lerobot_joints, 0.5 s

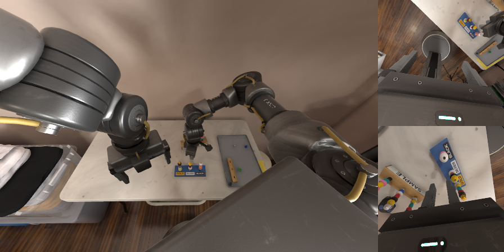R joints 83 33 -112 111 -68 -15 121, 438 -231 142, 0 0 -100, -72 69 0, 26. L joints 144 -6 -114 126 -35 27 -136, 317 -10 430, 0 0 -100, 0 -100 0, 110. Torso joints 824. Base. Camera 121 -38 780, 60 -32 -73, -47 -88 0
{"right_j1.pos": 83.3, "right_j2.pos": 33.0, "right_j3.pos": -112.2, "right_j4.pos": 111.4, "right_j5.pos": -67.5, "right_j6.pos": -14.5, "right_j7.pos": 120.6, "right_grip.pos": 24, "left_j1.pos": 143.7, "left_j2.pos": -6.4, "left_j3.pos": -114.1, "left_j4.pos": 125.9, "left_j5.pos": -34.6, "left_j6.pos": 27.3, "left_j7.pos": -135.5, "left_grip.pos": 100, "t1.pos": 824.3, "forward.pos": 0.0, "left.pos": 0.0, "turn_left.pos": 0.0}

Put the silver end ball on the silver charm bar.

{"right_j1.pos": 83.5, "right_j2.pos": 43.2, "right_j3.pos": -117.2, "right_j4.pos": 109.7, "right_j5.pos": -61.1, "right_j6.pos": -14.6, "right_j7.pos": 85.2, "right_grip.pos": 24, "left_j1.pos": 143.7, "left_j2.pos": -6.3, "left_j3.pos": -114.1, "left_j4.pos": 125.9, "left_j5.pos": -34.6, "left_j6.pos": 27.3, "left_j7.pos": -135.5, "left_grip.pos": 100, "t1.pos": 823.9, "forward.pos": 0.0, "left.pos": 0.0, "turn_left.pos": 0.0}
